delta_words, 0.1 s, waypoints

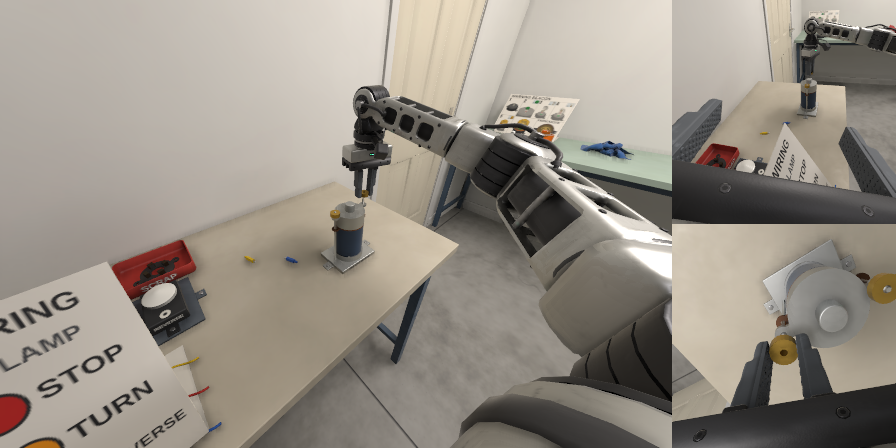R 74 279 531, 0 100 0, -91 0 -41, 23. L -417 32 15, 54 18 82, 77 29 -57, 110. Base. Head -29 36. Camera 476, 0 59 81, 100 0 0

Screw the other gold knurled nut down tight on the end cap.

R down 10 tipaway 0 close 23 L right 0 B500500500 E501498
